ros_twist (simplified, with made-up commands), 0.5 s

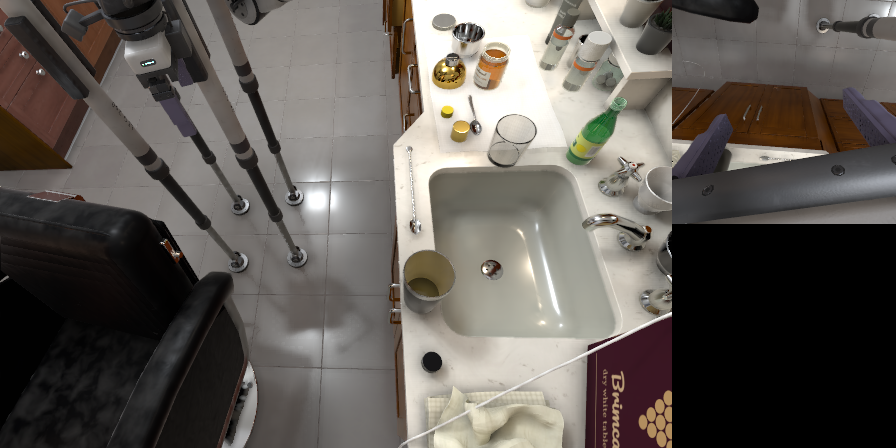R 159 -395 1175, 0 -4 -100, -16 99 -4, 110. Camera 390 -857 1565, -4 48 -88, 99 -10 -9

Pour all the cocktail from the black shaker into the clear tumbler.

twist: {linear: {x: 0.143, y: -0.204, z: -0.088}, angular: {x: -0.47, y: 0.10, z: 1.42}}
gripper: {position: 0.110}
